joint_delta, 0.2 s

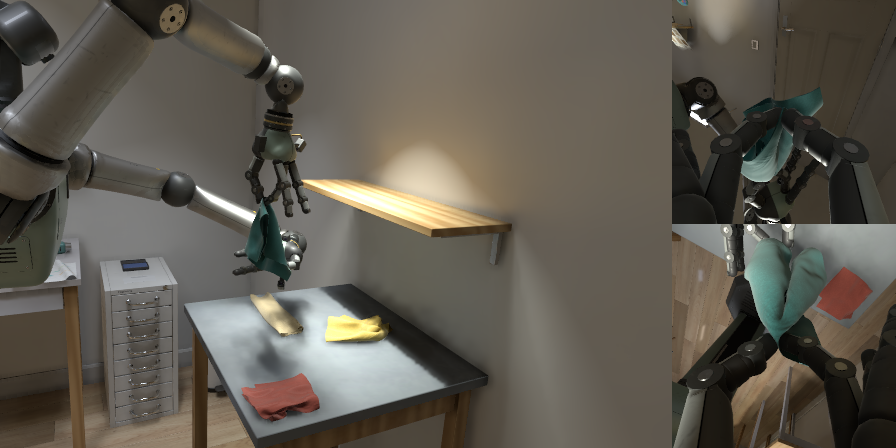R joints 147 11 -132 90 -58 63 -140, 516 -72 379, -10 9 -99, 57 -81 -14, 0, tips 0 -14 143, 23 89 140, 0 2 146, -23 79 145. L joints 75 26 -101 59 3 85 -18, 566 -12 204, -49 -87 3, 87 -49 -1, 0, tips 0 6 144, 23 -95 135, 0 -6 148, -23 -92 138. Torso joints 701. Base. Camera 227 -1034 560, 42 88 -22, 91 -41 7

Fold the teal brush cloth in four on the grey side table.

R500500500500500500500501t500523488i500500500m500466475r500500500 L504505497508500494500500t500475485i500507504m500541470r500502502 B500500500
